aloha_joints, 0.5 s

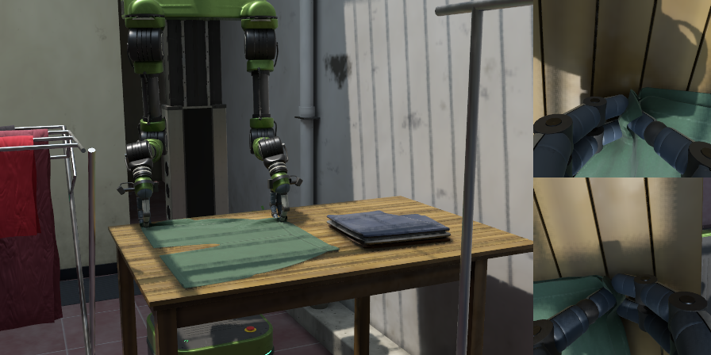R joints 19 -18 116 12 -59 162, 404 -313 817, 1 0 -100, -100 6 -1, 0, tips 0 -13 144, 12 0 145, -12 1 145. L joints -16 0 99 -13 -61 -160, 522 117 818, 0 0 -100, 100 4 0, 0, tips 0 12 144, 12 -3 146, -12 -4 146. Torso joints 657. Base. Camera 2380 -652 1328, -92 36 -18, 36 93 -1
[-0.279, 0.005, 1.726, -0.228, -1.063, -2.784, 0.00, 0.000, 0.012, 0.144, 0.012, -0.003, 0.146, -0.012, -0.004, 0.146, 0.334, -0.311, 2.020, 0.204, -1.031, 2.828, 0.00, 0.000, -0.013, 0.144, 0.012, 0.000, 0.145, -0.012, 0.001, 0.145, 0.657, 0.000, 0.000, 0.000]

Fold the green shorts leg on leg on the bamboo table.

[-0.278, 0.018, 1.794, -0.224, -1.147, -2.796, 0.00, 0.000, -0.013, 0.130, 0.012, 0.017, 0.134, -0.012, 0.016, 0.135, 0.335, -0.286, 2.136, 0.202, -1.175, 2.841, 0.00, 0.000, 0.012, 0.131, 0.012, -0.018, 0.135, -0.012, -0.017, 0.135, 0.657, 0.000, 0.000, 0.000]
